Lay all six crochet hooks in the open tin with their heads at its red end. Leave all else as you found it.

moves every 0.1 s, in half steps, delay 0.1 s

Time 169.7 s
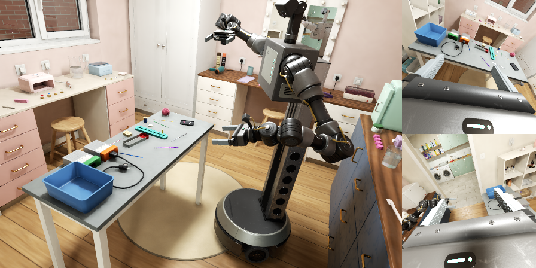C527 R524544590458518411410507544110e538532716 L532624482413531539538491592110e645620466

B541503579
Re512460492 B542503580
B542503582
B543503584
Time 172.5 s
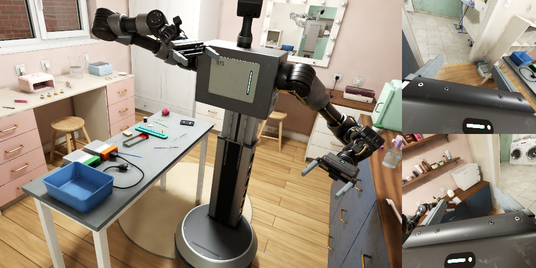C527 R506542451555516418417510446110e410530531 L607623406423531444440493579110e683620507

R565512499 B563501508
B566501510
R529504512501496504500e489528496 B568500510
R491504523501496502500e487528500 B568500509
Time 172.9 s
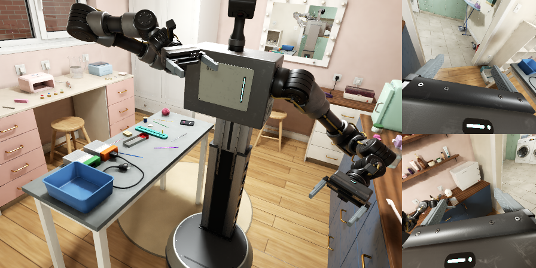C527 R507544422560520422420507440110e403526495 L607626380425530441436490576110e673619488

B566500510
R447508506500502494500e511518464 B563500511
R438510493498506491500e535500436 B559500509
R450508491e550480423 B554499508
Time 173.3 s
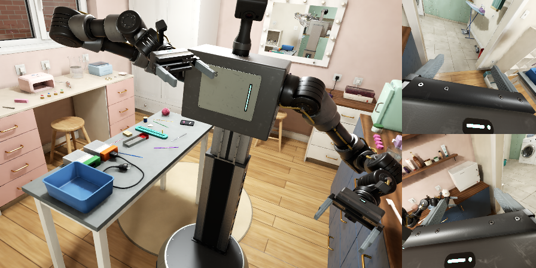C527 R501543399563520425423506437110e385534471 L600625359427530439434491574110e662621462

B546499507
B538499508
B528499508
B518499505
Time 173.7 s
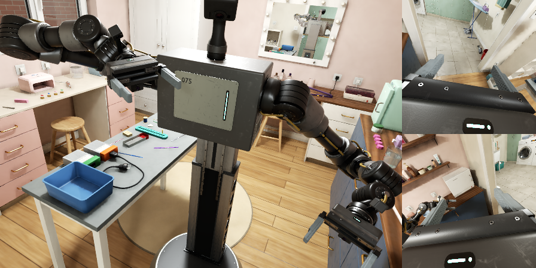C527 R482545376563516424422511438110e380533446 L586624340429533438432492573110e655620447

B507499503
B501499499
B499499491
R481516524501494502500e485536497 B499499480
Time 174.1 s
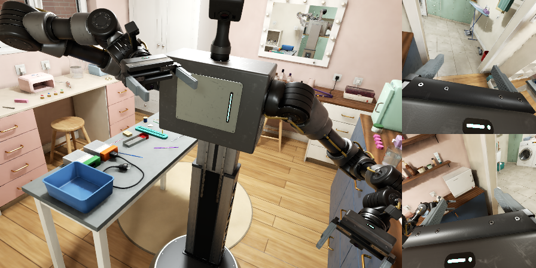C527 R493542375562518424422507438110e384526436 L595626339428530437432490573110e653620447

Re497524487 B500499470
R446518504500498497500e528414523 B500499462
R440516501e551386504 L455494494 B500499455
Re560392478 L470496499 B501499447
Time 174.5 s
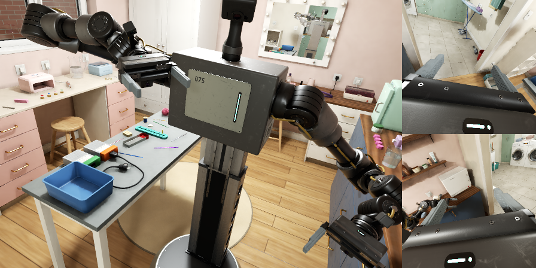C527 R484544380556518419417507444110e374532458 L580625333423530444439491579110e650621432

B500499440
Re553430433 B499499435
B499499429
L533506498 B500499425
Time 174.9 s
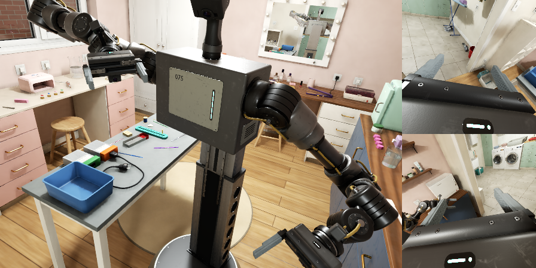C527 R457545391540517410408509461110e378521487 L546624326414532460455492589110e641620411

Re510490475 B499499423
B499499420
R487502482 B499499417
B501499417
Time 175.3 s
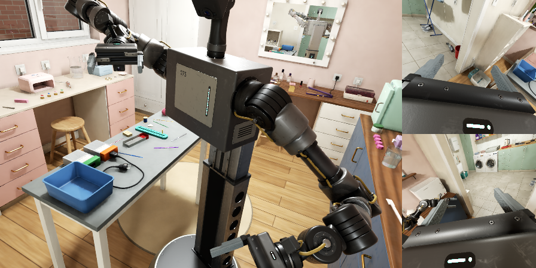C527 R450543409518518403402505483110e388515515 L518624325406530481478491597110e623620385

L479502500 B501499417
B498499415
Re505490503 B497499416
B497499420
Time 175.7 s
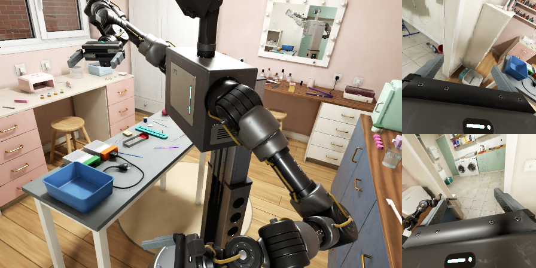C527 R430545428495518402400508506110e400516546 L478625330405531504501491600110e598620363

B499499425
Re496508498 B500499433
Re492512497 B501499441
Re490516498 L499500498 B501499449
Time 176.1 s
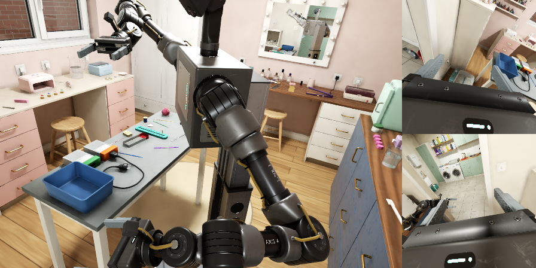C527 R424544449474518405404507528110e420515572 L449625344408531524522491597110e572620350

Re490514498 B500499457
R508498501e490514498 L508498501 B500499465
Re490514498 B500499472
B500499480
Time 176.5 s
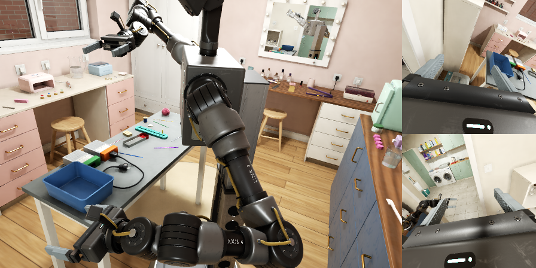C527 R422544462462518409408507539110e431518585 L434625354412531535534491594110e554620345

Re490514498 L497502497 B499499490
R500500497e436598481
R504498499e440594483
Re463562487
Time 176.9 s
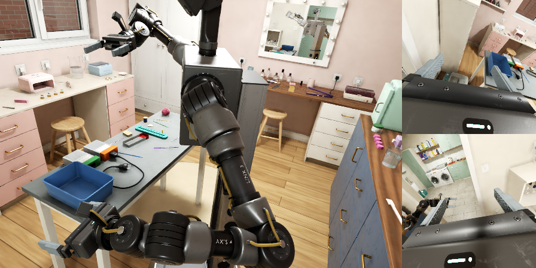C527 R422545464461518410409507541110e428530587 L431625356412531537536491593110e550620344

hold
hold
hold
hold
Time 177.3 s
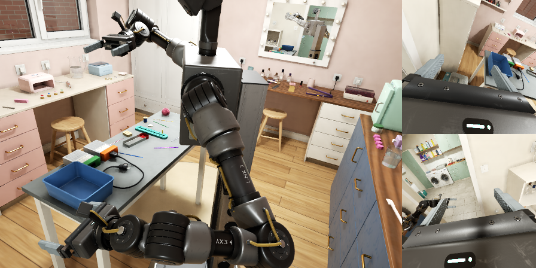C527 R421544465460518410409507542110e427532586 L431625356413531537537491593110e550620344

hold
hold
R484514509500500500460 B500500500
R466530519500502500460
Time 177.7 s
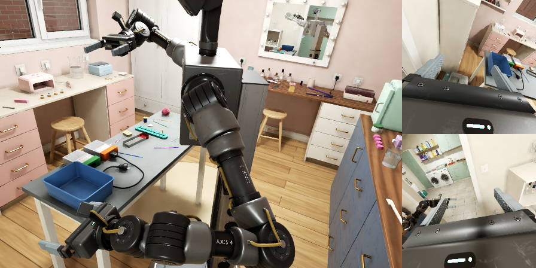C527 R421544464460518410409507542110e427531586 L431625356413531537537491593110e550620344

R446550533500502500460
R433560545500502500460
R429570559502504499460
R433574566502506499460
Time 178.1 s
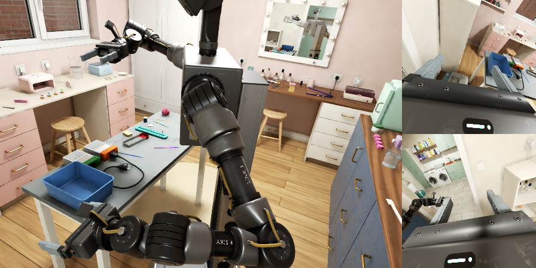C527 R411554471459518411410507543072e427547593 L431625356413531537537491593110e550620344

R439576571503506500464
R443574575503508500500e557570567
R449576581504508499500e565556563
R454576584503510497500e568546558
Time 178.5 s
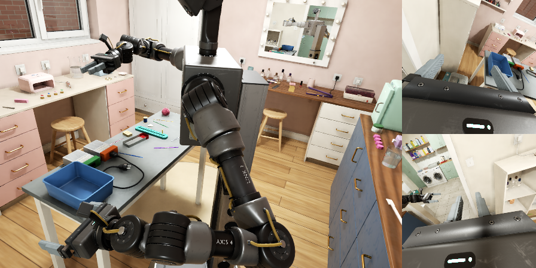C527 R399569485455520413412506547029e436564606 L431625356413531537537491593110e550620344

R458578586503510497500e568536552
R465576588504512499500
R468578591504514499500
R473578592506514498500
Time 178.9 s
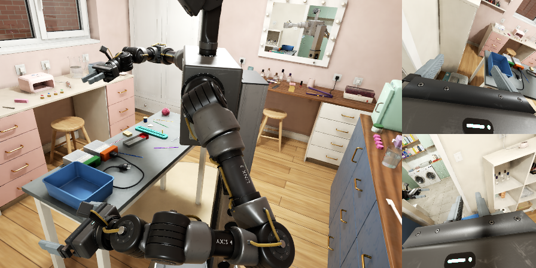C527 R391584503449523417416506554029e450572617 L431625356413531537537491593110e550620344

R478582591505514496500
R480582591505516496500
R485584590507518496500
R488584590507520496500
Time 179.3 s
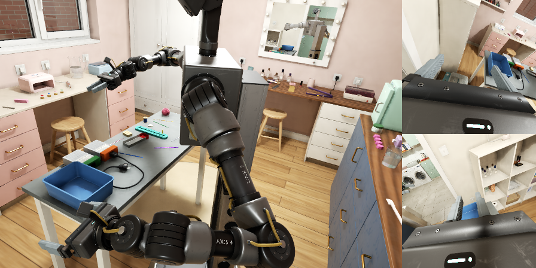C527 R387600520441527424422506562029e463575624 L431625356413531537537491593110e550620344

R491588587509522495500
R492590586508524493500
R495594583508526493500
R497598582509528492500
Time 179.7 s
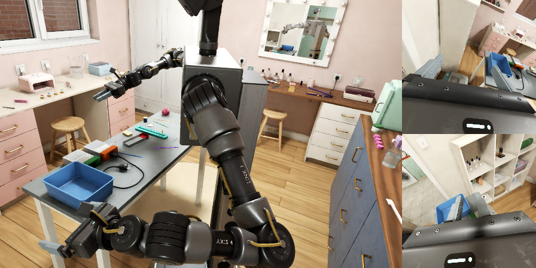C527 R385617538432534435432505573029e473577627 L431625356413531537537491593110e550620344

R499600575511530491500
R500604571509534489500e507518499
R510606557511536488500
R519608544510538487500
